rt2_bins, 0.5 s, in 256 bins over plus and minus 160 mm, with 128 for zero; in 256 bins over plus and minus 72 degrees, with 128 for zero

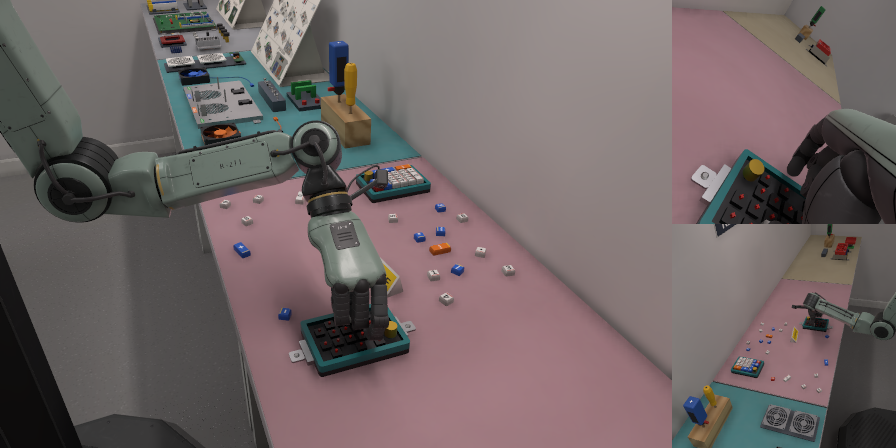R 598 -13 39, 5 -10 -99, 43 -89 11, 33, tips 21 20 133, 21 93 135, 8 53 89, -13 49 80. Base. Camera 647 -620 603, -12 83 -54, 99 14 0

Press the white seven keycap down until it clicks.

0 128 128 115 128 128 128 177 129 127 129 128 128 128 128 128 128 128 128 128 128 128 128
